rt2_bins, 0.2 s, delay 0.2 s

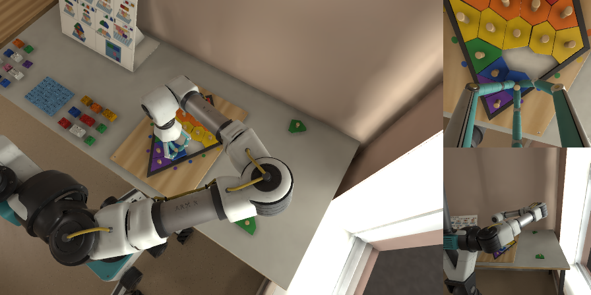R 408 -101 41, -2 -1 -100, -12 -99 1, 9, tips 0 -12 199, 10 5 199, -9 5 200. Base. Camera 207 -473 941, 31 25 -92, 60 -80 -1

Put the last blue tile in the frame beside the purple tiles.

0 127 128 124 128 128 128 255 128 128 128 128 128 128 128 128 128 128 128 128
